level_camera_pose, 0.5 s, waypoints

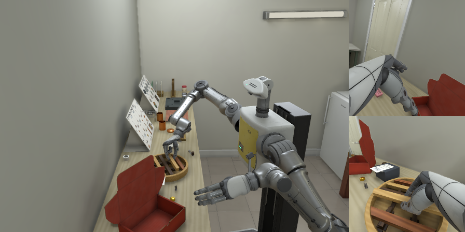R -35 880 1525, 6 84 -54, -93 -14 -33, 6, tips 16 35 134, 17 66 135, 7 48 68, -11 46 60. L 104 640 873, -78 50 36, 55 28 79, 104, tips 9 10 133, 25 -112 135, 6 -113 135, -11 -113 131. Base. Camera 948, -1 37 93, 100 2 0
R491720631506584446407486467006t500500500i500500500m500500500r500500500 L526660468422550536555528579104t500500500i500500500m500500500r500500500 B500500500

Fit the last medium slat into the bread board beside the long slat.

R492722631507584446406486468000t501515496i502486496r500499501 B500501500
